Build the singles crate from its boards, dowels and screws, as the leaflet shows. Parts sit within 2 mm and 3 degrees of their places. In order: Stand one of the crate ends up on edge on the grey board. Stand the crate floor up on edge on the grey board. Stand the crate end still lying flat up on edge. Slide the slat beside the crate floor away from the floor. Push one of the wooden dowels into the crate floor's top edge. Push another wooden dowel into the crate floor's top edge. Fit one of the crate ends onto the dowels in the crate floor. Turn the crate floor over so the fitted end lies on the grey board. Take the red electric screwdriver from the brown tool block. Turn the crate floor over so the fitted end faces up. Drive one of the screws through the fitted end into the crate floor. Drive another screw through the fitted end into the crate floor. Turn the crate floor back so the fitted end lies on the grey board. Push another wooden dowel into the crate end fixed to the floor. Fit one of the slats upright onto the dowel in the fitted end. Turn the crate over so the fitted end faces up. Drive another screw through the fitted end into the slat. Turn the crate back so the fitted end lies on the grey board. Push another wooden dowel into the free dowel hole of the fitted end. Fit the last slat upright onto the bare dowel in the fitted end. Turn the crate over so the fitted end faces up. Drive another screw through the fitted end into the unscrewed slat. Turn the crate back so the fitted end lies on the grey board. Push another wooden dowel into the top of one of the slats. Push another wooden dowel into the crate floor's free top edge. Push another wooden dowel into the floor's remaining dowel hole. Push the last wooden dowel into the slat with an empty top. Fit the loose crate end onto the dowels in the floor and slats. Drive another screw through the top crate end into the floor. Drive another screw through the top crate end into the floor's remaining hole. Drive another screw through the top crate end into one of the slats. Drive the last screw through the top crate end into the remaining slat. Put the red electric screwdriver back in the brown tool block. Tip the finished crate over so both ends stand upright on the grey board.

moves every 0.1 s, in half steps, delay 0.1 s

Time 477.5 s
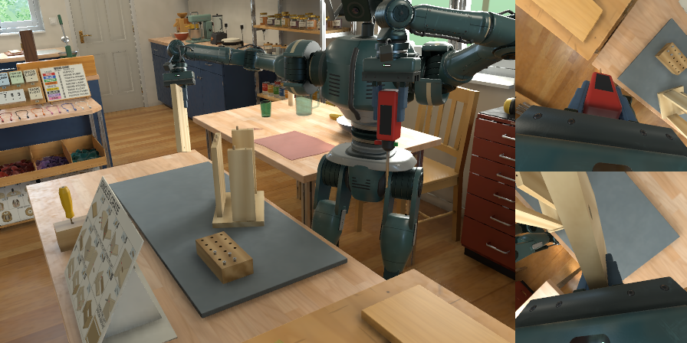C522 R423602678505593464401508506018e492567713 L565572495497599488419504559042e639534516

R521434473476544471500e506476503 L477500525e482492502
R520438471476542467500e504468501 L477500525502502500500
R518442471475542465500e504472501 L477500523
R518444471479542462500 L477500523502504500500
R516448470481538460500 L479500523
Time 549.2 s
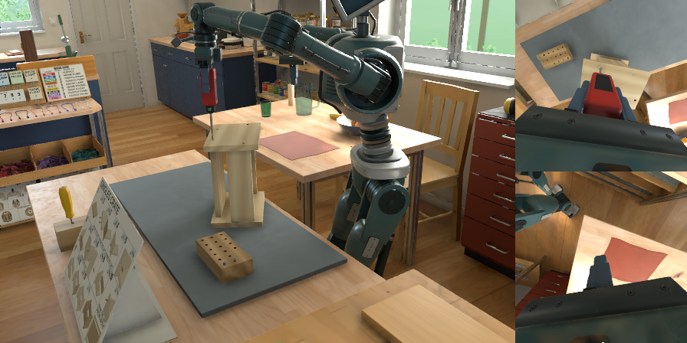C522 R531598737500600499413500549000e601560756 L457572596496600500507500600042e510528542

hold
L496540501
hold
hold
L498538500
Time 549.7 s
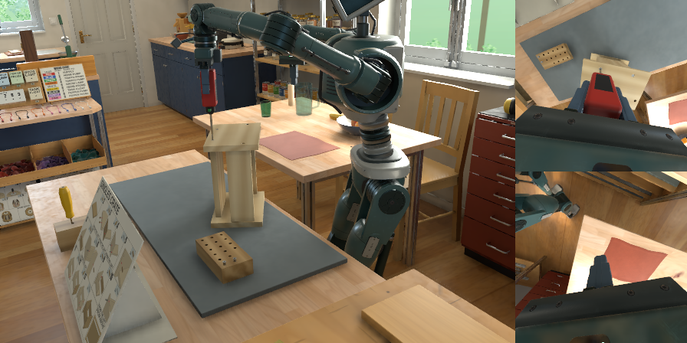C522 R531598737500600499413500549000e601560756 L457573596496600500507500600042e510529542

hold
hold
hold
L496524501
L498508500
L498490500
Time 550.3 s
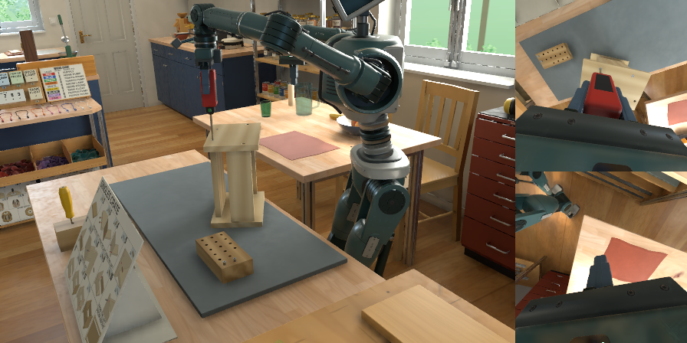C522 R531598737500600499413500549000e601560757 L457573596496600500506500600042e510529542

L501470496
L506454481
L509458462
L510476436
L513494412500500498500
